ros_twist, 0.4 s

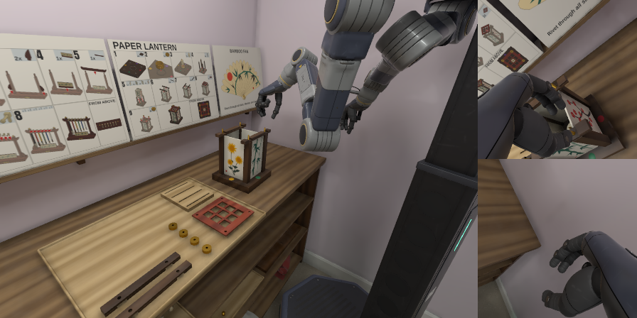R 303 -199 217, 0 0 -100, 83 -56 0, 34, tips 15 23 125, 24 71 126, 6 71 125, -10 40 67, -21 39 60. L 465 94 274, 1 7 -100, -93 -37 -3, 30, tips 15 -24 125, 24 -69 125, 6 -69 126, -10 -40 66, -21 -39 60. Base. Camera -256 693 498, 76 -49 -41, -53 -85 3

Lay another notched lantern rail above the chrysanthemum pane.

right_twist: {linear: {x: 0.000, y: 0.000, z: 0.000}, angular: {x: 0.00, y: 0.00, z: 0.00}}
right_gripper: {position: 0.034}
right_thumb: {thumb_x: 0.000, thumb_y: 0.000, thumb_z: 0.000}
right_index: {index_x: 0.000, index_y: 0.000, index_z: 0.000}
right_middle: {middle_x: 0.000, middle_y: 0.000, middle_z: 0.000}
right_ring: {ring_x: 0.000, ring_y: 0.000, ring_z: 0.000}
right_little: {little_x: 0.000, little_y: 0.000, little_z: 0.000}
left_twist: {linear: {x: -0.001, y: 0.000, z: 0.004}, angular: {x: 0.00, y: 0.00, z: 0.00}}
left_gripper: {position: 0.030}
left_thumb: {thumb_x: 0.000, thumb_y: 0.000, thumb_z: 0.000}
left_index: {index_x: 0.000, index_y: 0.000, index_z: 0.000}
left_middle: {middle_x: 0.000, middle_y: 0.000, middle_z: 0.000}
left_ring: {ring_x: 0.000, ring_y: 0.000, ring_z: 0.000}
left_little: {little_x: 0.000, little_y: 0.000, little_z: 0.000}
cmd_vel: {linear: {x: 0.000, y: 0.000}, angular: {z: 0.000}}
